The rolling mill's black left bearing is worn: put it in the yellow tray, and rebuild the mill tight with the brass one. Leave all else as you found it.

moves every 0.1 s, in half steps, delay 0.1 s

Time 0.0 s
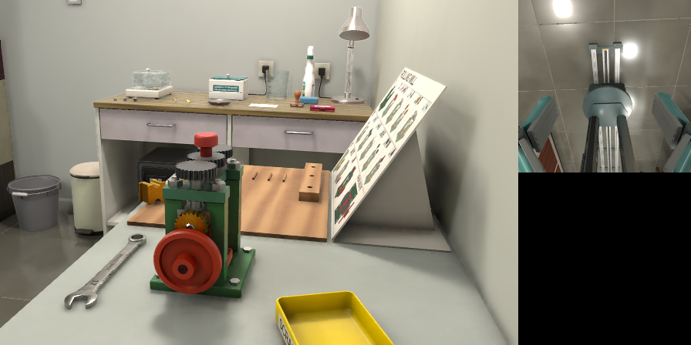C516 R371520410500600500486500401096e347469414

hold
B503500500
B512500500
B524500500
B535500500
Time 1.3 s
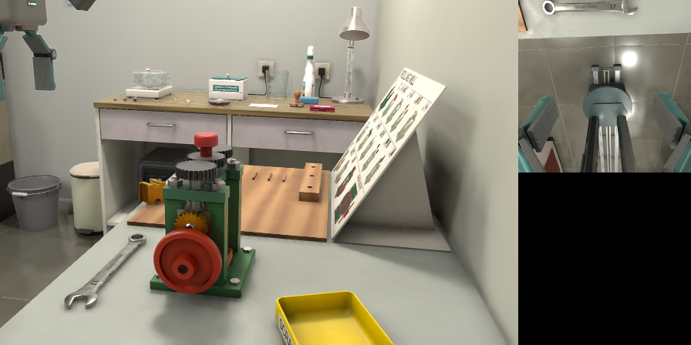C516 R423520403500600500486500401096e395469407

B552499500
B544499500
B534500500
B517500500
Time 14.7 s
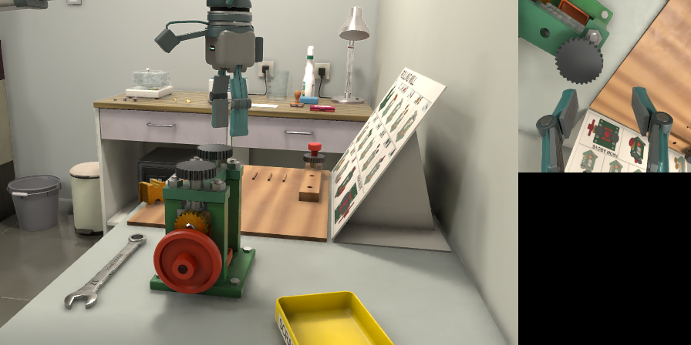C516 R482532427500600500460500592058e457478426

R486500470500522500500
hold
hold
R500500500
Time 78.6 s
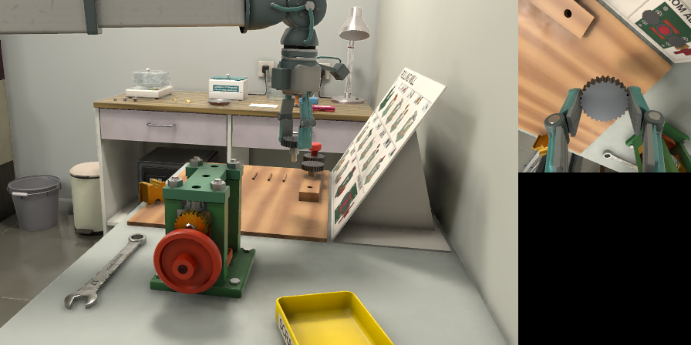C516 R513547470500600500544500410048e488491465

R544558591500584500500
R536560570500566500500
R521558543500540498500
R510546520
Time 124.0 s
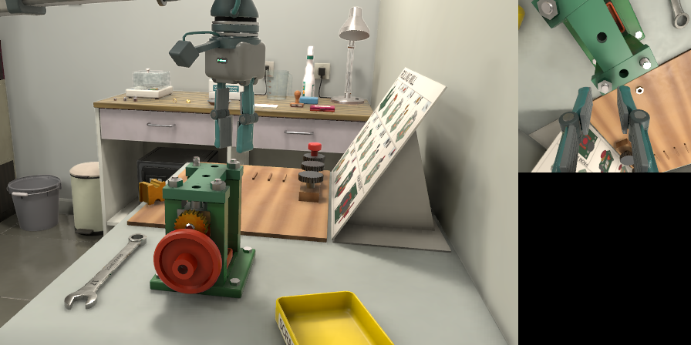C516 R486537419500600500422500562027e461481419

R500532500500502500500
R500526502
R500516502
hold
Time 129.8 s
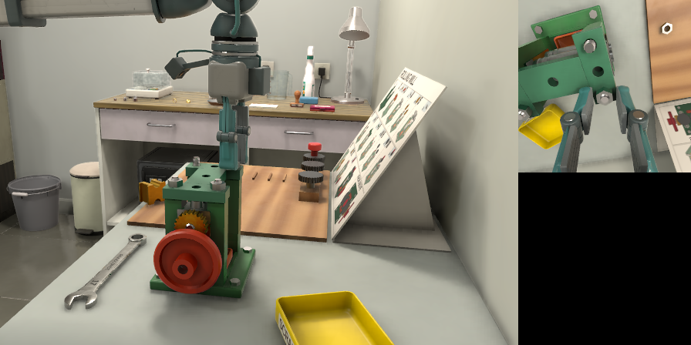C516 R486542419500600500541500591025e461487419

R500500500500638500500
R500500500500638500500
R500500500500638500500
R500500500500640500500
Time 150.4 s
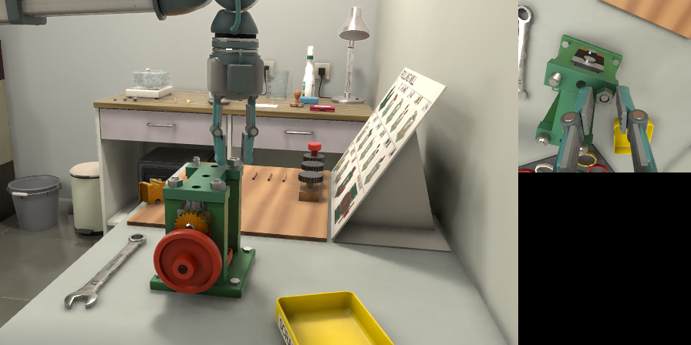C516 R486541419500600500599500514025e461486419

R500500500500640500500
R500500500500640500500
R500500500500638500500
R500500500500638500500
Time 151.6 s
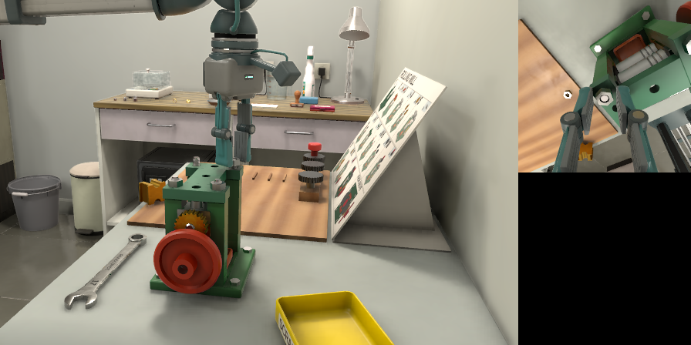C516 R486541419500600500429500430025e461486419

R500500500500640500500
R500500500500640500500
R500500500500636500500
R500500500500624500500
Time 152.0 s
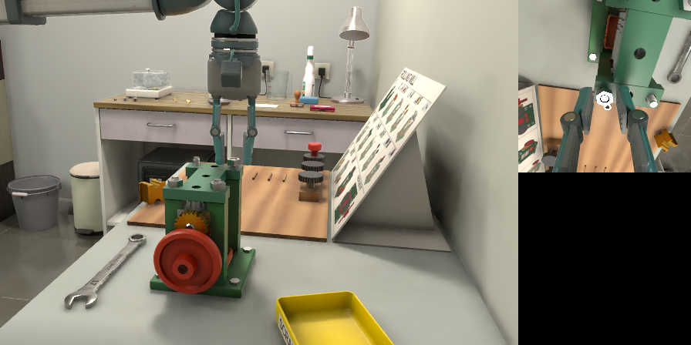C516 R486541419500600500400500506025e461486419

R500500500500602500500
R500500500500566500500
hold
hold
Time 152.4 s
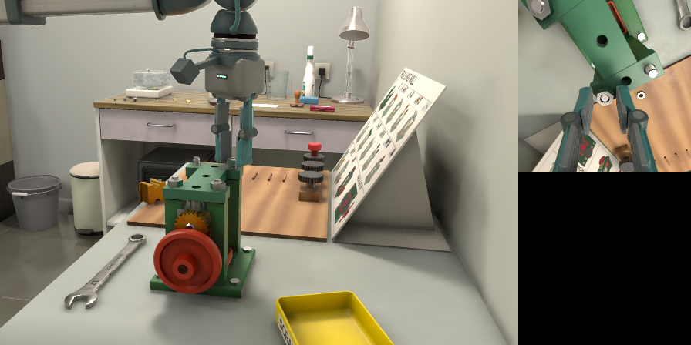C516 R486541419500600500423500564025e461486419

R500500500500502500475
hold
hold
hold
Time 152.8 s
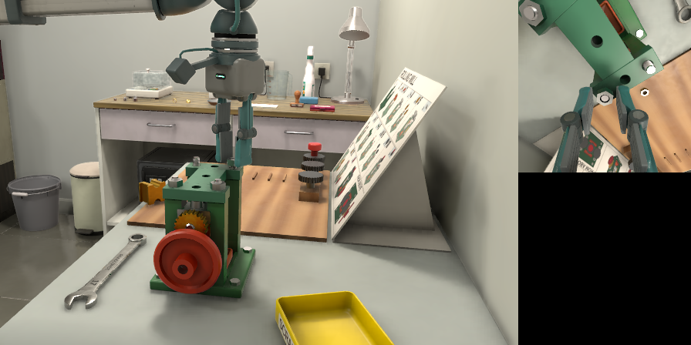C516 R486541419500600500426500568025e461486419

hold
hold
hold
hold
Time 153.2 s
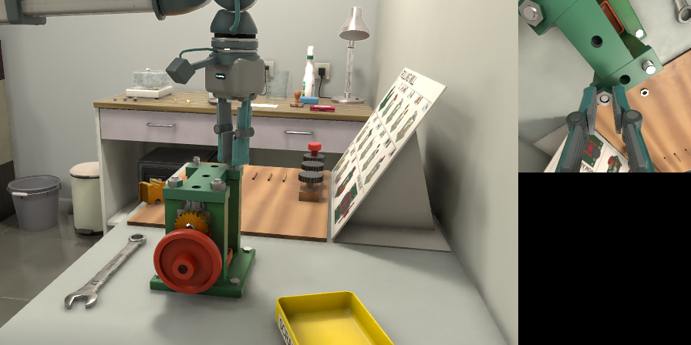C516 R486541419500600500426500567016e461486419

R500500500500462500500
R500500500500422500500
R500500500500390500500
R500500500500378500500
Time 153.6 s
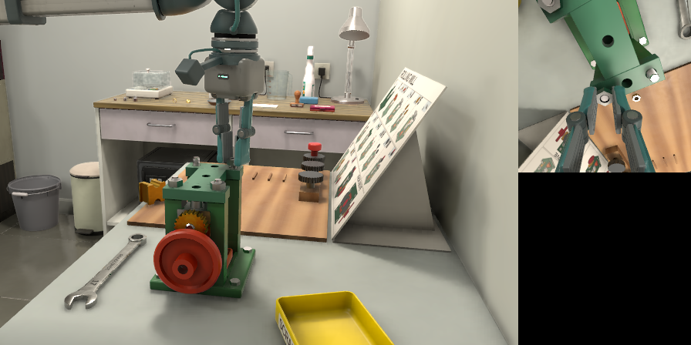C516 R486541419500600500411500545016e461486419

R500500500500372500500
R500500500500370500500
R500500500500370500500
R500500500500370500500
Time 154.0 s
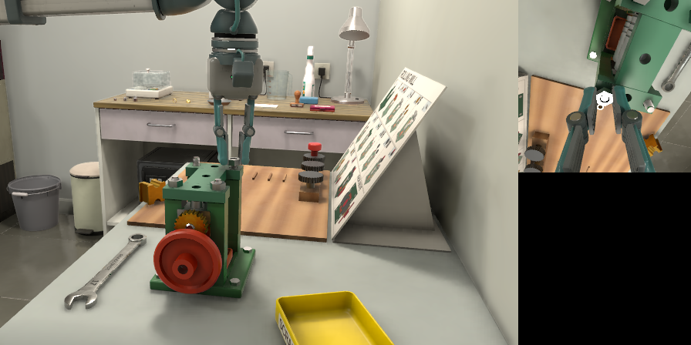C516 R486541419500600500404500471016e461486419

R500500500500370500500
R500500500500370500500
R500500500500370500500
R500500500500370500500
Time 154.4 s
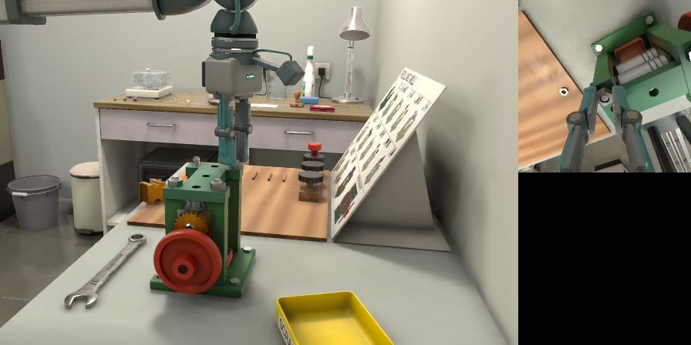C516 R486541419500600500452500412016e461486419

R500500500500372500500
R500500500500372500500
R500500500500370500500
R500500500500370500500
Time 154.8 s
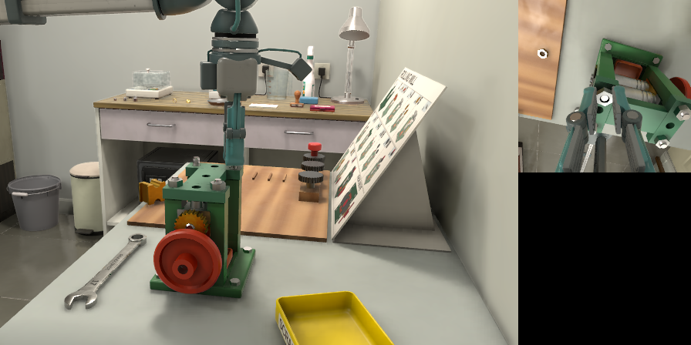C516 R486541419500600500526500404016e461486419

R500500500500370500500
R500500500500370500500
R500500500500370500500
R500500500500370500500
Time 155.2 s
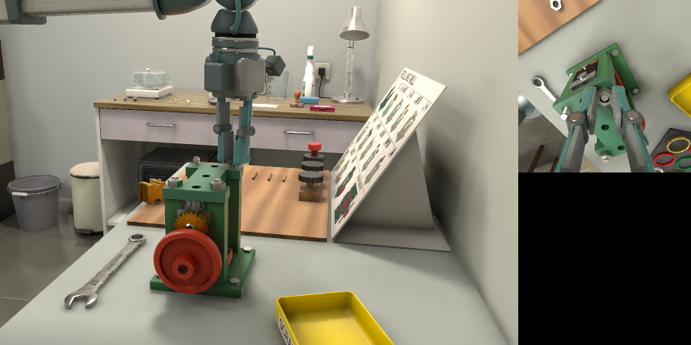C516 R486541419500600500587500450016e461486419

R500500500500370500500
R500500500500370500500
R500500500500370500500
R500500500500374500500
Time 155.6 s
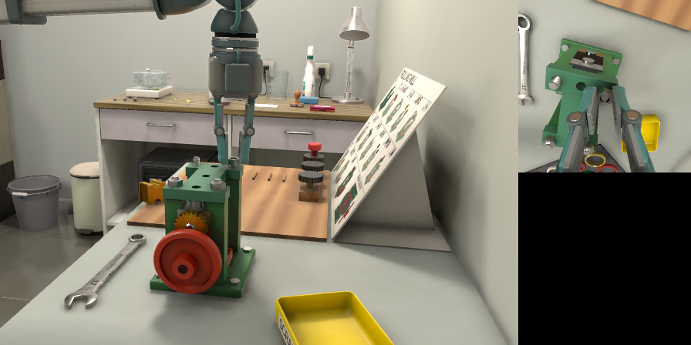C516 R486541419500600500597500525016e461486419

R500500500500386500500
R500500500500404500500
R500498500500438500500
R500494500
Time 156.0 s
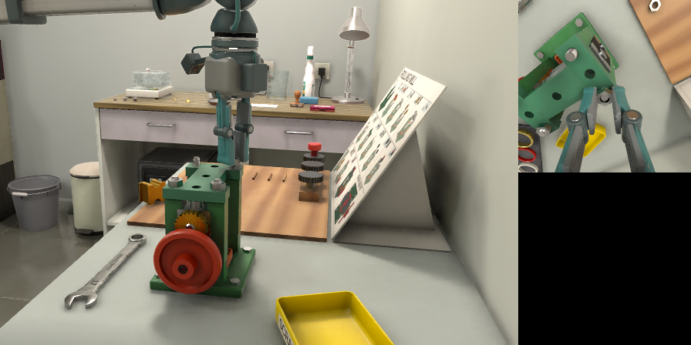C516 R486541419500600499562500579016e461486420

hold
hold
hold
hold
R500484500
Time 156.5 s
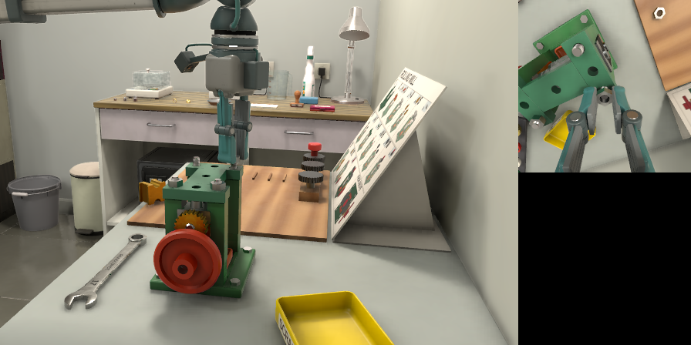C516 R486540419500600499555500583016e461485420

R500468502500504500500
R496456511500524500500
R492458522500550500500
R488478533500582500500
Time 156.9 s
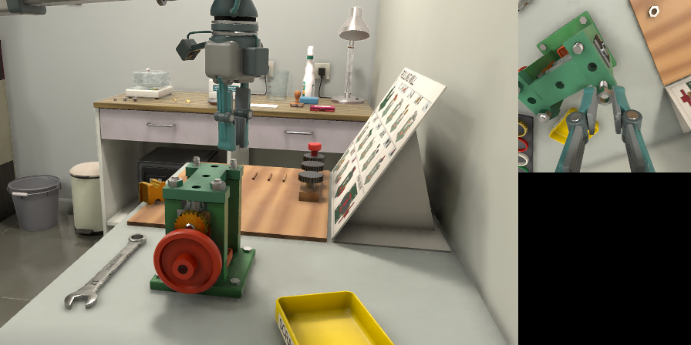C516 R485535420500600500562500579016e461481420

R484498542500604500500
R481516549500620500500
R480530553500628500500
R480546555502632500500
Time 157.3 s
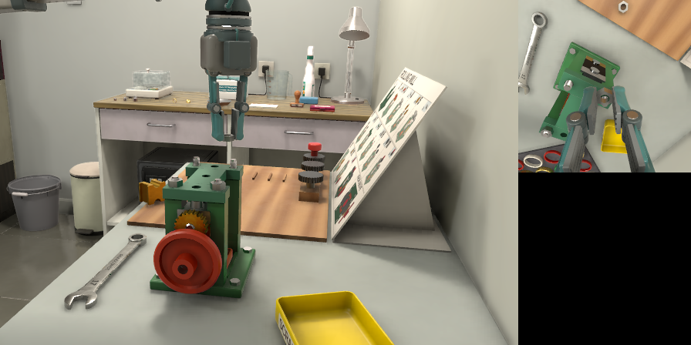C516 R483535427500600499596500528016e458480426

R480562555502632500500
R480574555500632500500
R480580555500634500500
R480584555500634500500
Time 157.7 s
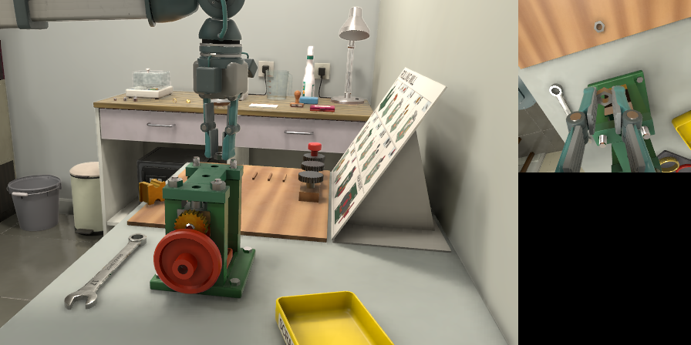C516 R479545437500600500588500452016e455488434

R480584553500634500500
R479582551500628500500
R481580549500618500500
R485578540500598500500
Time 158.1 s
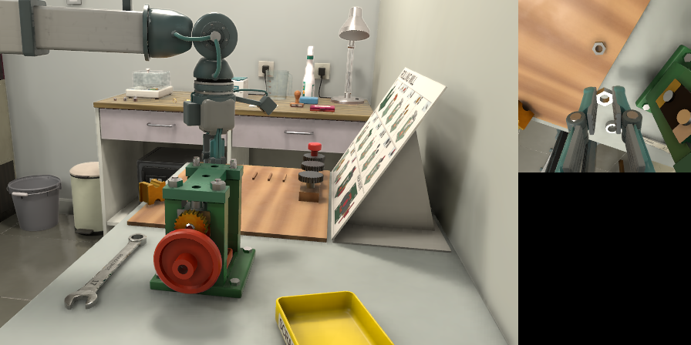C516 R476560446500600500528500404016e452501442

R490578531500574500500
R493566518500546498500
R498552509
R498530502
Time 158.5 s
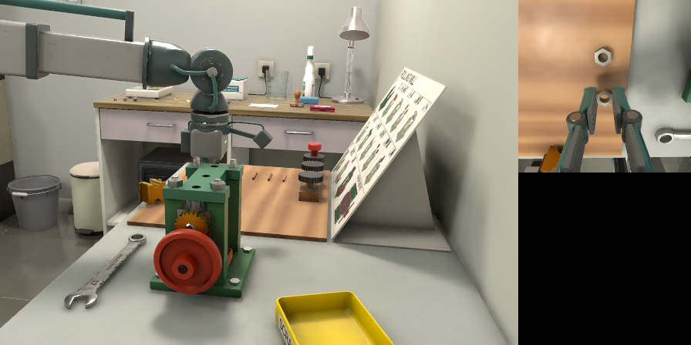C516 R474573451500600499487499401016e450512447

hold
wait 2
R500500500
R500502500
R500506500
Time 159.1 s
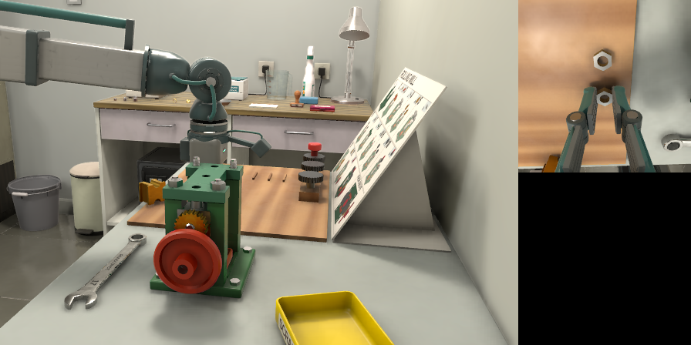C516 R474575451500600499485500401016e449516447

R500510500
R500510500
hold
R500504500
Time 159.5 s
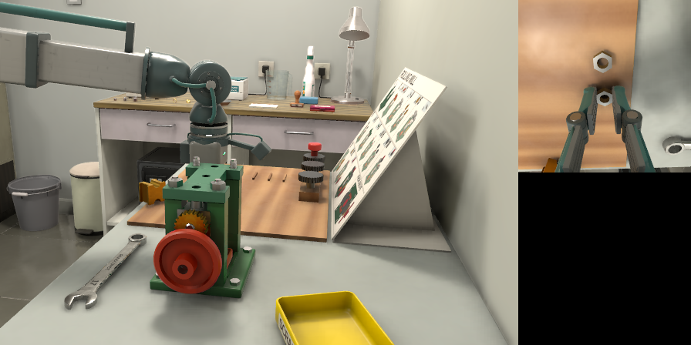C516 R474577451500600500485500401016e449517447

hold
hold
R500500500
hold
hold
R502500500
R502500500500500500511
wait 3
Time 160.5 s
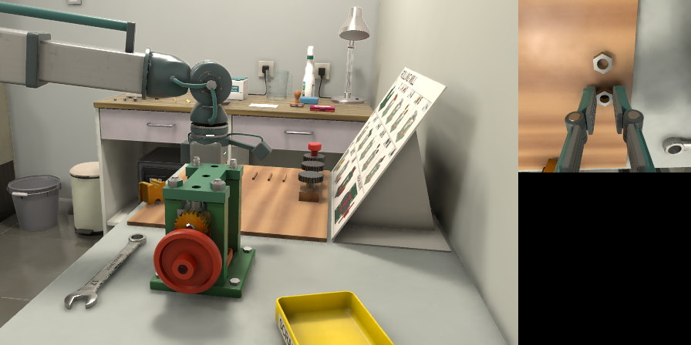C516 R474577451500600499485500401022e449517447

hold
hold
R498488498
R498472498500502502500
R497442493500508500500
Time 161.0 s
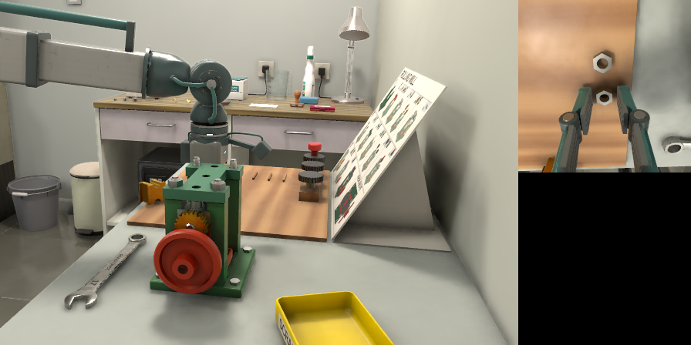C516 R474576451500600499485499401027e449516447

R499418484500518500500
R496400468500534500500
R495392454500550500500
R496388446500558500500
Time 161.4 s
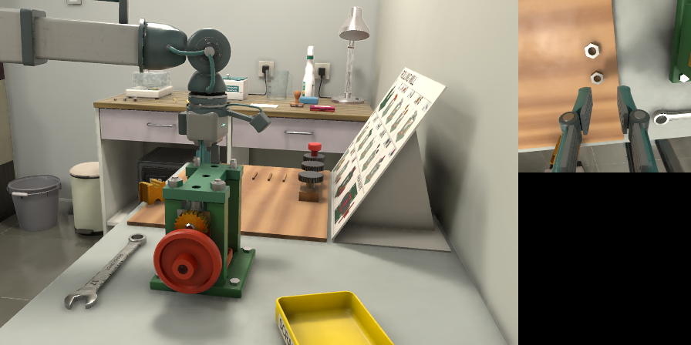C516 R473562448500600500472500404027e449506445

R495388442500562500500
R494394436500570500500
R494406426500582500500
R493432412500598500500
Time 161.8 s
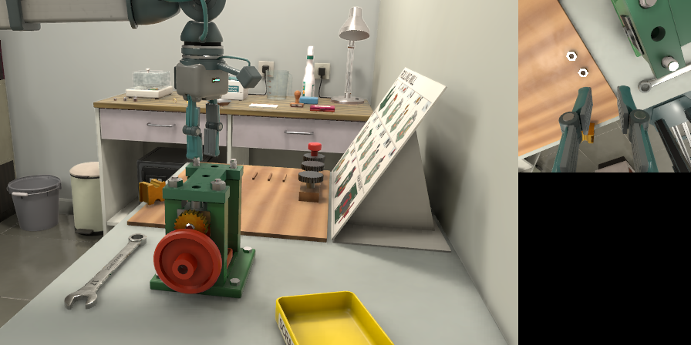C516 R472542437500600500438500422027e448489436

R491458400500610500500
R489482390500620500500
R490492388500624500500
R491498390500622500500
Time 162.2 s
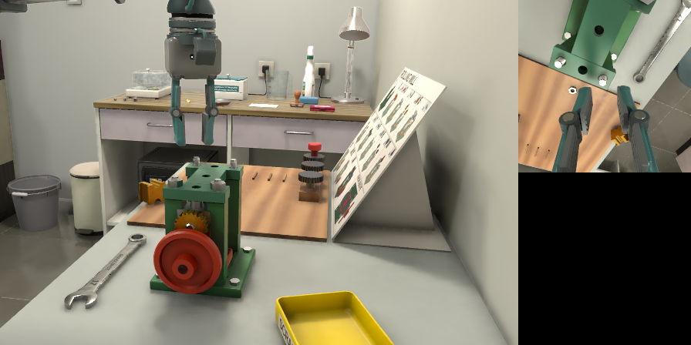C516 R471535420500600500403500477027e446481422

R492498396500614500500
R491500410498600500500
R491500424498582500500
R494500446498560500500
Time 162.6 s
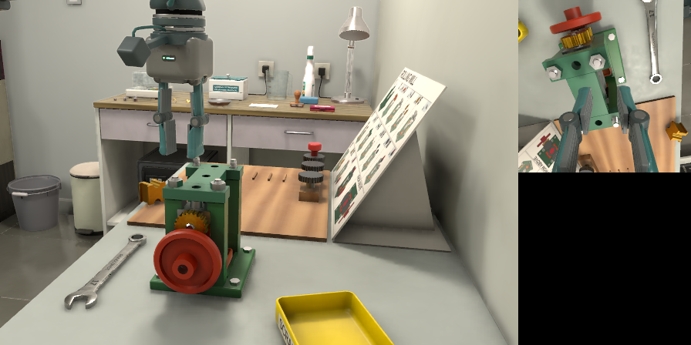C516 R469535402500600500409500541027e445481406

R497500464500540500500
R498500480500522500500
R500500492
hold
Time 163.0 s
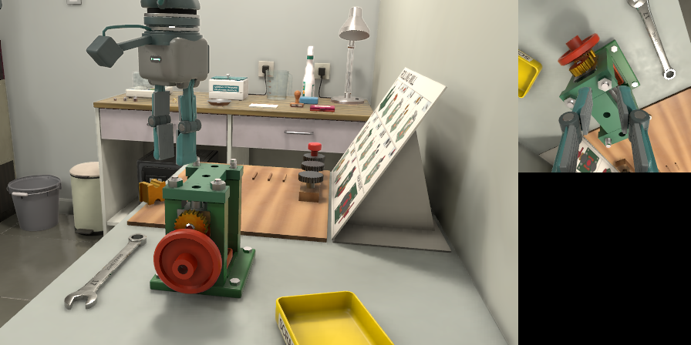C516 R469535396500600500421500562027e444481400

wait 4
R498500502
hold
hold
hold
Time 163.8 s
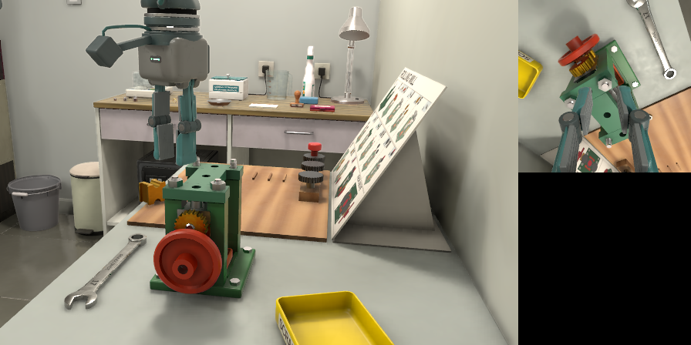C516 R468535396500600500421500562027e444481400

R500510500
R500518500
R500528500
R500532500
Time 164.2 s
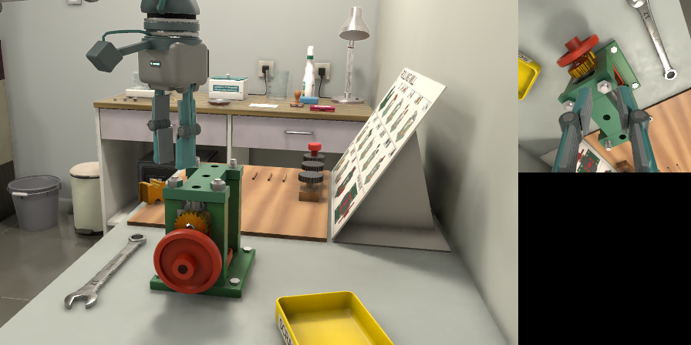C516 R468537396500600500421500562027e444482400

R500534500
R500528500
R500518500
hold
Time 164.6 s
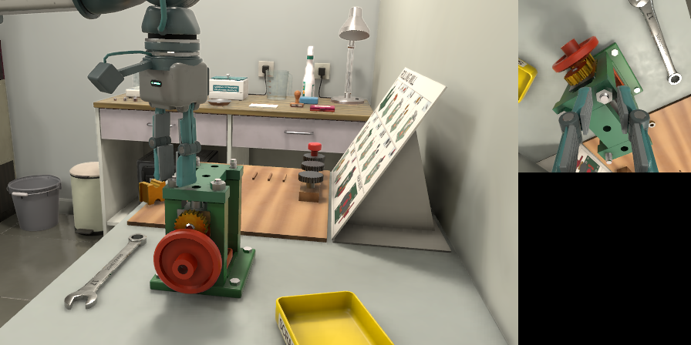C516 R468542396500600500421500562027e444486400

hold
hold
R500500500500500500473
hold
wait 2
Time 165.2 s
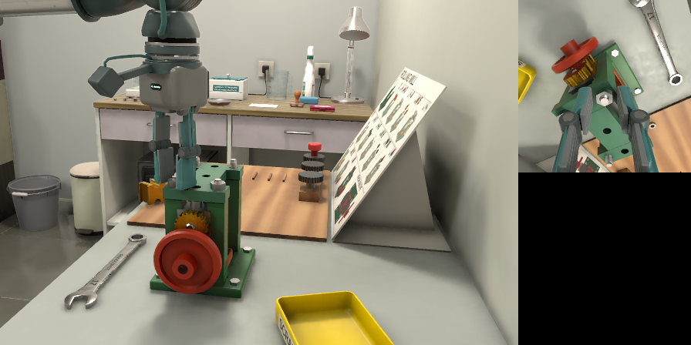C516 R468543396500600500421500562026e444487400

hold
hold
hold
hold
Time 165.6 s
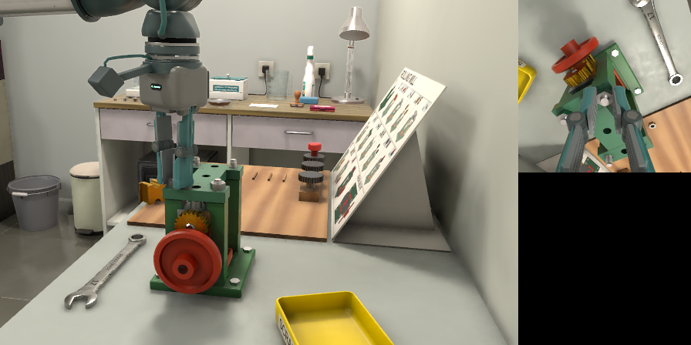C516 R468543396500600500421500562016e444487400

R500500500500490500500
R500500500500480500500
R500500500500468500500
R500500500500462500500
R500500502500454500500
